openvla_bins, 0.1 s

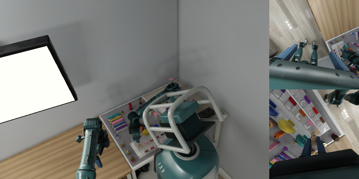R 21 335 1438, 13 78 62, 5 62 -79, 18. L -150 314 1041, 13 78 62, 19 -63 75, 110. Base. Camera 1253, -13 -78 -62

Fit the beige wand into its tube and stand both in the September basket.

128 129 129 128 128 128 34 128 128 128 128 128 128 255 128 128 128
